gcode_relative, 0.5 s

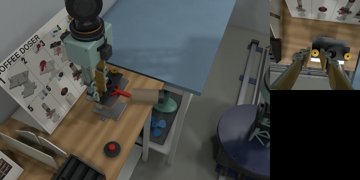R 707 575 977, 0 0 -100, -3 -100 0, 34. Camera 368 1021 1629, 27 -58 -77, -91 -41 0

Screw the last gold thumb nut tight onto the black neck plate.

G91 G1 X-0.4 Y0.1 Z0.2 A0.0 B-0.1 C20.6 S34.0
